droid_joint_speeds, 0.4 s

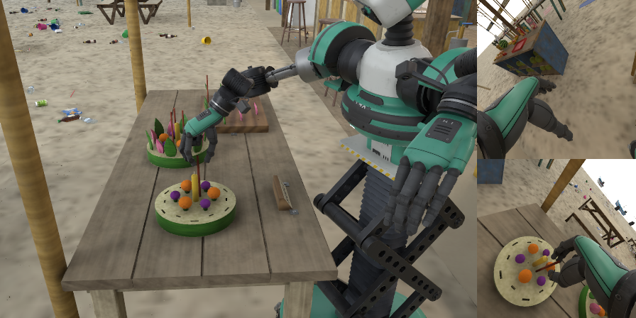R joints 58 49 -53 121 37 -90 60, 503 -156 127, 2 -2 -100, 100 -7 3, 23, tips 15 28 124, 23 66 125, 6 66 125, -10 40 66, -21 39 59. L joints 83 113 -52 136 86 -79 47, 349 400 281, -1 0 -100, -94 -34 0, 96, tips 15 12 123, 21 -106 124, 4 -106 125, -13 -107 122, -28 -104 102. Torso joints 258. Base. Camera 789 763 612, -35 -82 -45, -92 40 0

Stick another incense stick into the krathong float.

[0.12, 0.06, 0.16, 0.04, 0.21, -0.13, -0.10, 0.76, 0.000, 0.000, 0.000, 0.000, 0.000, 0.000, 0.000, 0.000, 0.000, 0.000, 0.000, 0.000, 0.000, 0.000, 0.000, 0.00, 0.00, 0.00, 0.00, 0.00, 0.00, 0.00, 0.00, 0.000, 0.000, 0.000, 0.000, 0.000, 0.000, 0.000, 0.000, 0.000, 0.000, 0.000, 0.000, 0.000, 0.000, 0.000, 0.000, 0.000, 0.000, 0.000]
